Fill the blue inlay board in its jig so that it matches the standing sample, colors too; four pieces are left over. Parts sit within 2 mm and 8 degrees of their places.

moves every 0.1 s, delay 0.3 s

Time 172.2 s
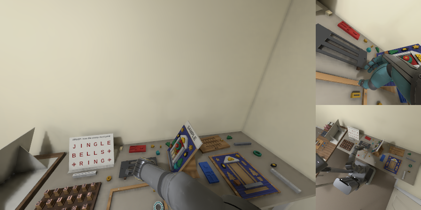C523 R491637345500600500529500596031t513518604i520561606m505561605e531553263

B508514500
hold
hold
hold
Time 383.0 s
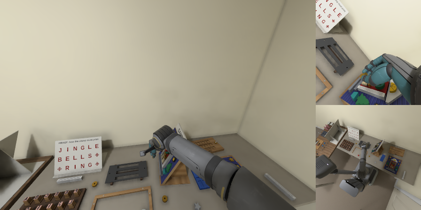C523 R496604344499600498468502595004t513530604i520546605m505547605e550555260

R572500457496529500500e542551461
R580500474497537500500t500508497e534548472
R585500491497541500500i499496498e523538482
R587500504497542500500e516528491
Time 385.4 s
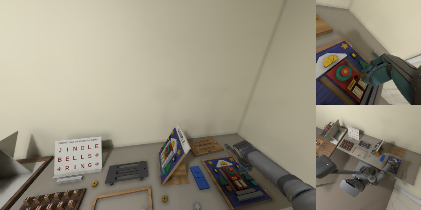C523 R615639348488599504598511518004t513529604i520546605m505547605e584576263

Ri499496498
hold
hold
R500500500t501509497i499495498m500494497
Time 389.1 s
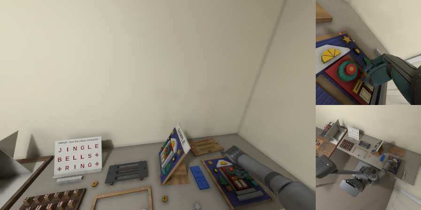C523 R615647349497600497599503516009t513528604i520549605m506549605e585577268

Rt500501500
hold
R500497501
R500486501
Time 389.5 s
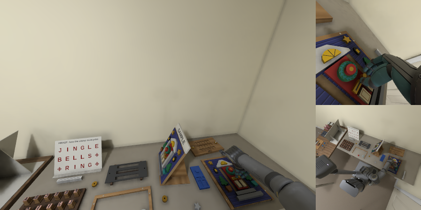C523 R615647349497600497599503516016t513524604i520552605m506553605e585577268

R501475500t500497500i500504500m500503500
R507472498
R515477496
R529487493501499499500
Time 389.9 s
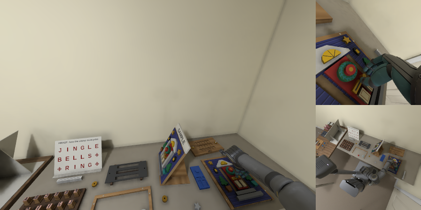C523 R615645349497600497599503516016t513524604i520552605m506554605e584575268

R542494490i500501500
R556498487501498499500
R565500485e516519493
R569500483501498499500e517523495
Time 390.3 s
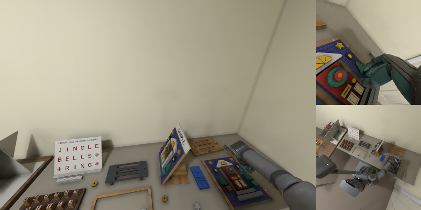C523 R622637347498600498599503517022t513522604i520556605m506557605e584575265

R569500483501499498500e517524498
R564500484501499498500
R557501487501499498500
R543509490
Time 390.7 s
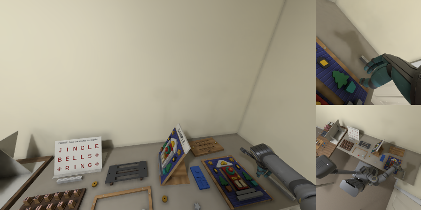C523 R644637342498600499598502519023t513522604i520557605m506557605e589583263

R530515493
R516514497
R507508499
hold
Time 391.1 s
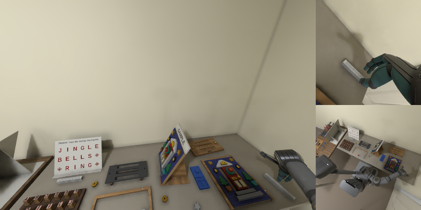C523 R661638338499600500598501520023t513522604i520557605m506557605e592588265

hold
hold
hold
R499499501
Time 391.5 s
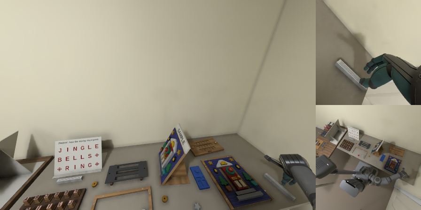C523 R666642337500600500598500520023t513522604i520557605m506557605e594591266

hold
R499499502
hold
R499499501
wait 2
R498507505500499499500
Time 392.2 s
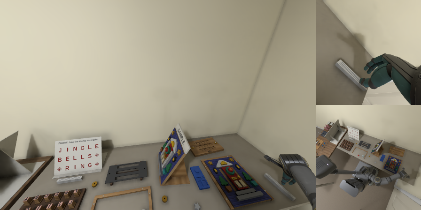C523 R665642337500600500598500520023t513522604i520557605m506557605e594591266

R497515508
R497521508
R499521505
R500518502
R499514501t500503500i500498500m500497500
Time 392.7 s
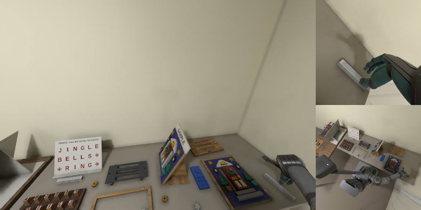C523 R665646339500600500598500521023t513522604i520557605m506557605e594592267

R499509501t500505500i500496500m500495500
Rm500495500
R500502500t500504500i500496500m500495500
R500500500t500504500i500496500m500496500
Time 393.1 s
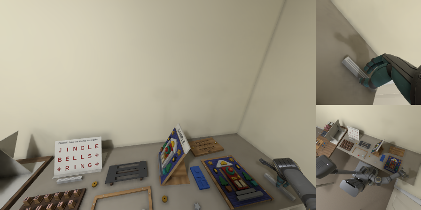C523 R665651339500600500598500521019t513524604i520555605m506555605e595594267

Rt500504500i500496500
Rt500503499i499500500m500498499
Rt501510496i499497498m499495497
Rt501517494i498494498m499492496
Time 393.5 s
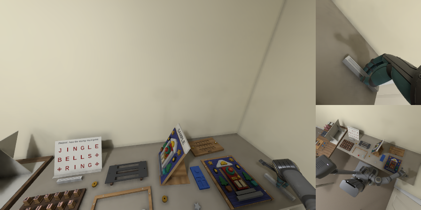C523 R665652339501600500598499521011t513527605i521551605m506551606e595594267

Rt501517493i499493497m499492496
R499497501i499492497m500491496
R499486501t501516494
R499473501500499500500
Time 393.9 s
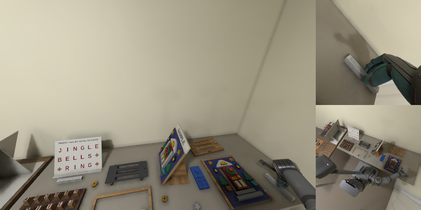C523 R665652339501600500598500521009t513529604i520551605m505550605e595594267

R497463501500496500500m499491496
R493462501500491501500
R487472502500484501500
R482485503500477501500
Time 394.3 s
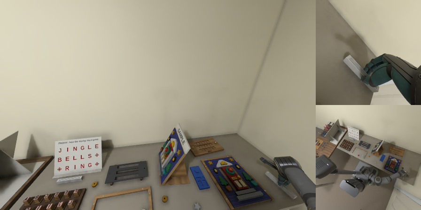C523 R665646339501600500598499521009t513529604i520551604m506550605e595593267

R477495505500470501500
R474499505500465501500
R472499505500462502500
R472500505500461502500e506520481
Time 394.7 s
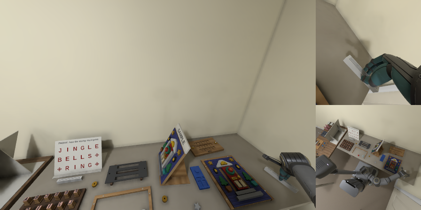C523 R659637340500600500589500545009t513529604i520551604m506550605e593590261

R472500506499461502500e505518487
R471500506499461501500e504514493
R471500506499461501500e502507498
R471500506499461502500e502505503
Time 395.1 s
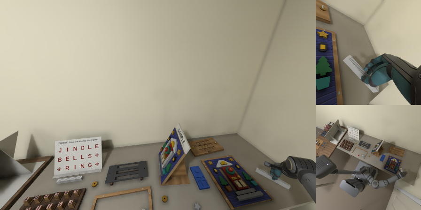C523 R650637342498600499560502580009t513529604i520551604m506550605e594595254

R471500506499461502500e503505507
R471500506499461502500e503502512
R471501506499461501500e503503515
R471500506498461501500e502501518
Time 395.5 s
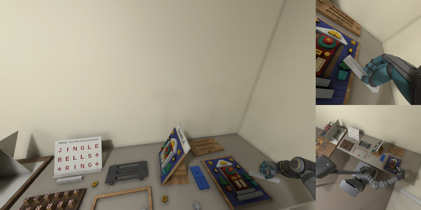C523 R640637343498600497517504598009t513529604i520551604m506550605e595597254

R471500506498461500500e503504521
R471500506498461500500e502501523
R471500506499461500500e501500525
R471500506498461500500
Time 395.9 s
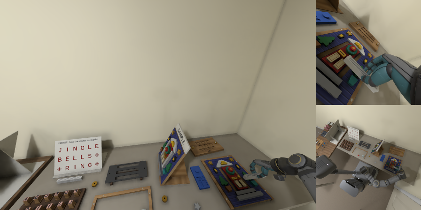C523 R630637345500600495471505596009t513529604i520551604m506550605e596597260

R471500505498461500500
R470500505498462500500e498499529
R470500505498462500500e496497529
R470499506498462500500e493494529
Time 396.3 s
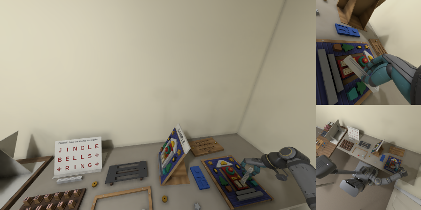C523 R620637347503600493431507572009t513529604i520551604m506550605e596598268

R471500506499461499500e492494528
R472500505499462499500e490491526
R473500505499465499500e490491524
R476499504499469499500
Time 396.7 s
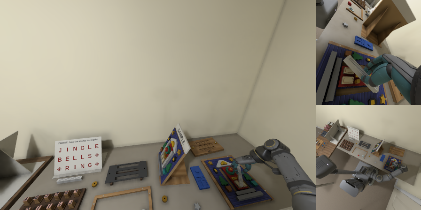C523 R610638348506600494406508533009t513529604i520551604m506550605e594597278

R481499503499475500500
R486500502499482500500
R491504502499488500500
R494508501500493499500e498498504
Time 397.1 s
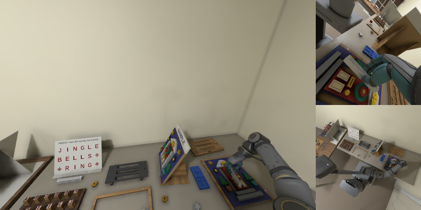C523 R602637350510599497401509494009t513529604i520551604m506550605e592594285

R497515501e499498501
R499519500500499500500e500499500
R500518500
R500514500
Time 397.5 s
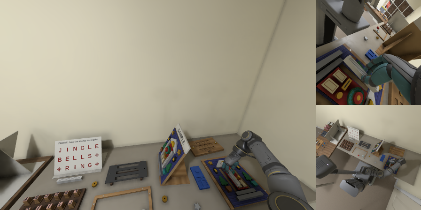C523 R599640350510599497402510483009t513529604i520551604m506550605e591594287

hold
hold
Rt500516494i499493498
hold
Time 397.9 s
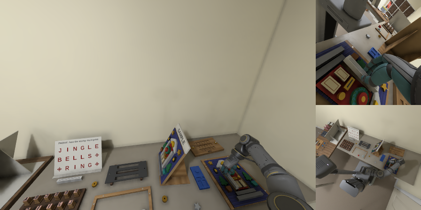C523 R599645350510599497402509483009t513529604i520551604m506550605e591595287

hold
R500502501501498501500
R501505501502497502500
R501506501
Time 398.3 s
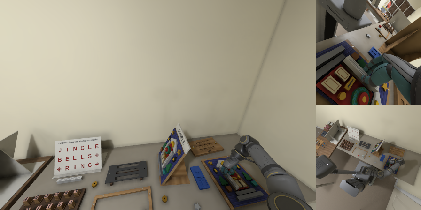C523 R599645350510599497402509483009t513529604i520551605m506550605e591595286

R501506500
R500504501502500500500
R499503502502500500500
R499501501503500501500
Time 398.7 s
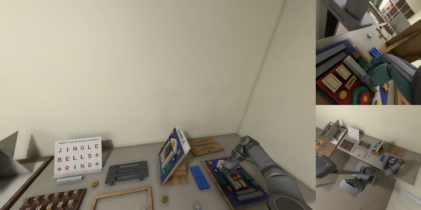C523 R599647350508600499402508480009t513529604i520551605m506550605e592596287

R499501500503499501500
R499501499503499501500
R498501499
R498501499501500502500
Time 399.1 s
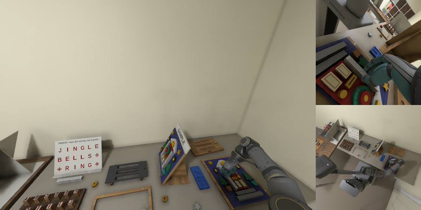C523 R599648351508600502402508481009t513529604i520551605m506550605e592597286

R499501500500500503500
R501501500
R501501500e499500503
R501501500e499498503
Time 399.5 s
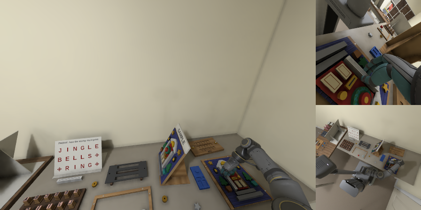C523 R599649350506600504402506480009t513529604i520551605m506550605e593597284

Re499498502
hold
hold
R500497500
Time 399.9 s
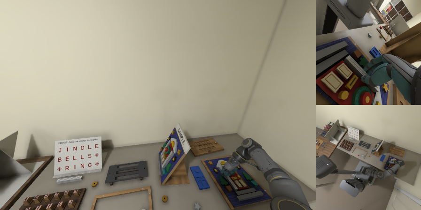C523 R599649350504600504402505480009t513529604i520551605m506550605e593597285

R500495501
R500492501499500499500
R499491501498500498500
R499492500496500497500
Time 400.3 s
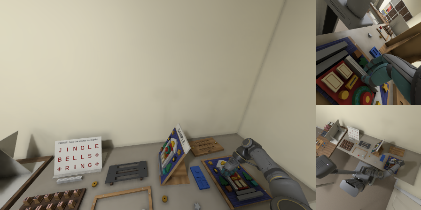C523 R599648350504600504402505480009t513529604i520551605m506550605e593597285

R499495500496500497500
hold
R500499501
hold
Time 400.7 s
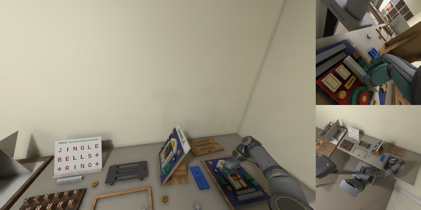C523 R599645350507600500402507480009t513529604i520551605m506550605e591595286

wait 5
R500500500
hold
hold
R499503500498501500500
R499505500496502500500
R500506500496502500500
